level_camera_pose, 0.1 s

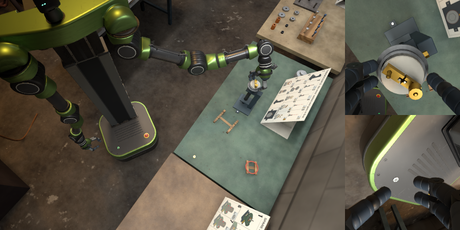R -644 1638 464, 47 84 26, 22 -40 89, 29, tips 0 -24 145, 12 23 147, -12 23 146. L 468 1038 650, -1 100 0, 37 0 -93, 64, tips 0 41 145, 12 -40 147, -12 -39 146. Base. Camera 2042, -2 92 40, 100 2 0
R339910366547584526522460589029t500500500i500500500m500500500 L617760413499600500537500407064t500500500i500500500m500500500 B500500500

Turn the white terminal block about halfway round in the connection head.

L617760413500600501549501413054t500496500i500504500m500504500
